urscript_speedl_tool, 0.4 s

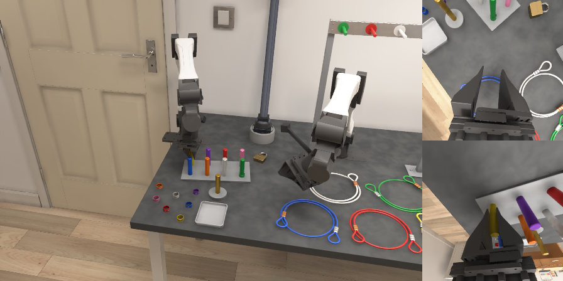R -66 755 1140, -3 99 -17, 99 0 -17, 16. L 230 679 946, -37 87 34, 80 12 58, 36. Camera 797, 0 52 86, 100 0 0

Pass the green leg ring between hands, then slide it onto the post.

speedl(in_tool([-0.001, -0.009, 0.000, -0.02, 0.00, -0.06]), a=5) # right
rq_move(236) # right
speedl(in_tool([0.000, 0.000, 0.000, 0.00, 0.00, 0.00]), a=5) # left
rq_move(132) # left
